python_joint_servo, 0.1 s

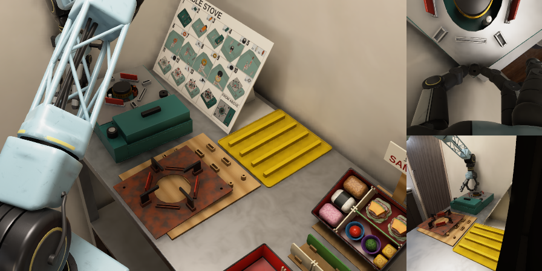R joints -15 62 45 80 -47 59 -133, 660 517 96, -1 0 -100, -93 -38 1, 24, tips 0 -24 175, 30 113 166, 0 23 177, -30 115 165. Torso joints 589. Camera -116 -457 969, 61 41 -68, 56 -83 1
arm.servo_j([-0.259, 1.076, 0.786, 1.388, -0.814, 1.023, -2.317])
arm.gripper.move(0.024)
arm.move_thumb(0.000, -0.024, 0.175)
arm.move_index(0.030, 0.113, 0.166)
arm.move_middle(0.000, 0.023, 0.177)
arm.move_ring(-0.030, 0.115, 0.165)
torso.move(0.589)

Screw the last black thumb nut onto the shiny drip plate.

arm.servo_j([-0.275, 1.063, 0.755, 1.388, -0.782, 1.008, -2.183])
arm.gripper.move(0.006)
arm.move_thumb(0.000, -0.017, 0.173)
arm.move_index(0.030, 0.109, 0.168)
arm.move_middle(0.000, 0.011, 0.173)
arm.move_ring(-0.030, 0.110, 0.168)
